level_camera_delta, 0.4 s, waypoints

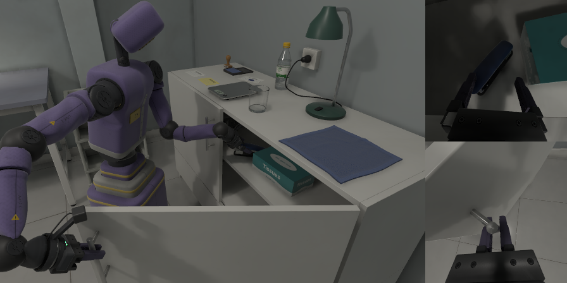R -268 521 398, 56 66 50, 67 0 -74, 12. L 143 606 1011, 63 66 41, 34 25 -91, 68. Camera 679, 0 50 87, 100 0 0

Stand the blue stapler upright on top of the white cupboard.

R503500501501500500488 L514513528503494494500
